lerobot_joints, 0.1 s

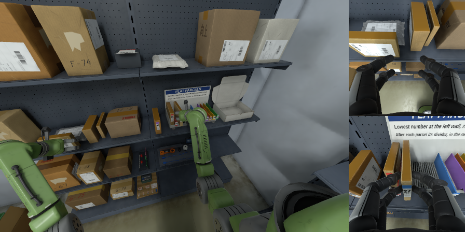R joints 4 20 22 94 34 -94 113, 731 -217 1176, 85 5 -53, 5 -100 0, 17, tips 18 -16 146, 18 17 146, -18 17 146, -18 -16 147. L joints 32 15 38 84 63 -118 108, 631 424 1158, 71 -2 -70, -2 -100 0, 55, tips 18 35 147, 18 -35 147, -18 -35 147, -18 35 147. Torso joints 788. Base. Head -14 37. Camera 119 -20 1649, 77 -19 -61, -24 -97 0
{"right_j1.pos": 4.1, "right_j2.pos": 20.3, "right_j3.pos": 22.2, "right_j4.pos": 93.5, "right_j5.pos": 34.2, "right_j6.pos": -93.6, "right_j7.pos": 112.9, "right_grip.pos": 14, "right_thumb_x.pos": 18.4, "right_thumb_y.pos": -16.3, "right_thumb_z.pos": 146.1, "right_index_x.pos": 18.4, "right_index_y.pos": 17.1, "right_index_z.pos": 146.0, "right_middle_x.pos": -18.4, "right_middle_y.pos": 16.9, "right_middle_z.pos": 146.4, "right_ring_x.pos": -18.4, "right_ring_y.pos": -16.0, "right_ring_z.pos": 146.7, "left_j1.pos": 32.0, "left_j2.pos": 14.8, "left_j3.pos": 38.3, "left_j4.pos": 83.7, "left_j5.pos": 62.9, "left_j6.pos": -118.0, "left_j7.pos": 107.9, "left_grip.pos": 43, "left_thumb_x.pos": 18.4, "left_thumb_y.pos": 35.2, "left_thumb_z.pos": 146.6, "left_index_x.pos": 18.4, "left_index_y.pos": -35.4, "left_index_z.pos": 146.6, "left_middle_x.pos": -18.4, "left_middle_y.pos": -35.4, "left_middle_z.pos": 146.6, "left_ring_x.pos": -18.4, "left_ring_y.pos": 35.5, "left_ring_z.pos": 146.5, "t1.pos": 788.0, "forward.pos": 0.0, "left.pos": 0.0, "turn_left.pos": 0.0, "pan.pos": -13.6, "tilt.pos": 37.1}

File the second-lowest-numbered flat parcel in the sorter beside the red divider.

{"right_j1.pos": 2.7, "right_j2.pos": 20.0, "right_j3.pos": 21.4, "right_j4.pos": 93.3, "right_j5.pos": 31.8, "right_j6.pos": -91.2, "right_j7.pos": 113.4, "right_grip.pos": 2, "right_thumb_x.pos": 18.4, "right_thumb_y.pos": -10.3, "right_thumb_z.pos": 143.8, "right_index_x.pos": 18.4, "right_index_y.pos": 7.7, "right_index_z.pos": 142.8, "right_middle_x.pos": -18.4, "right_middle_y.pos": 5.1, "right_middle_z.pos": 142.2, "right_ring_x.pos": -18.4, "right_ring_y.pos": -4.6, "right_ring_z.pos": 142.5, "left_j1.pos": 32.0, "left_j2.pos": 14.8, "left_j3.pos": 38.2, "left_j4.pos": 83.7, "left_j5.pos": 62.9, "left_j6.pos": -118.0, "left_j7.pos": 107.9, "left_grip.pos": 44, "left_thumb_x.pos": 18.4, "left_thumb_y.pos": 35.4, "left_thumb_z.pos": 146.6, "left_index_x.pos": 18.4, "left_index_y.pos": -35.7, "left_index_z.pos": 146.6, "left_middle_x.pos": -18.4, "left_middle_y.pos": -35.7, "left_middle_z.pos": 146.6, "left_ring_x.pos": -18.4, "left_ring_y.pos": 35.8, "left_ring_z.pos": 146.6, "t1.pos": 788.0, "forward.pos": 0.0, "left.pos": 0.0, "turn_left.pos": 0.0, "pan.pos": -13.6, "tilt.pos": 37.1}
